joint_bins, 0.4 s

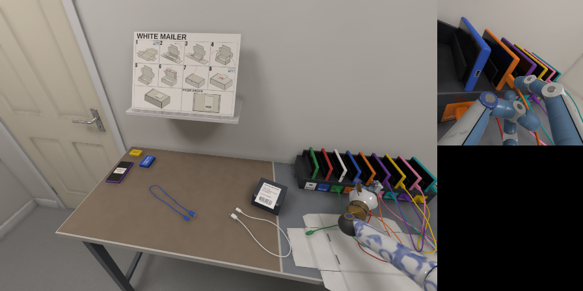R joints 73 88 66 100 -14 -64 26, 676 -357 109, 82 -58 0, -58 -82 0, 23, tips 0 28 101, 13 8 146, -13 8 146. Torso joints 531. Base. Camera 26 165 720, 79 13 -60, 17 -99 0

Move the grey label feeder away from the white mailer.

137 122 132 159 134 109 120 41 128 128 129 128 128 128 128 128 128 128 128 128 128
